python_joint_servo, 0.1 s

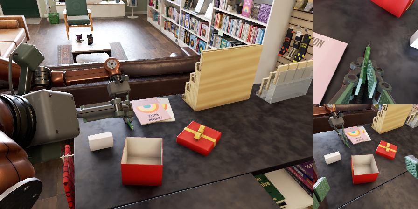R joints 27 63 20 109 -77 87 -45, 491 -288 375, 48 69 -54, 87 -34 35, 138. L joints 36 38 -15 64 -89 82 -78, 639 194 22, 11 -75 -65, -99 -14 0, 9. Torso joints 458. Camera 491 -662 632, 27 81 -52, 95 -30 3
right.servo_j([0.472, 1.093, 0.356, 1.903, -1.337, 1.520, -0.790])
right.gripper.move(0.138)
left.servo_j([0.636, 0.668, -0.261, 1.116, -1.550, 1.438, -1.366])
left.gripper.move(0.009)
torso.move(0.458)

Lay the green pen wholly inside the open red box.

right.servo_j([0.473, 1.093, 0.353, 1.901, -1.338, 1.520, -0.790])
left.servo_j([0.638, 0.667, -0.266, 1.114, -1.556, 1.435, -1.367])
left.gripper.move(0.006)
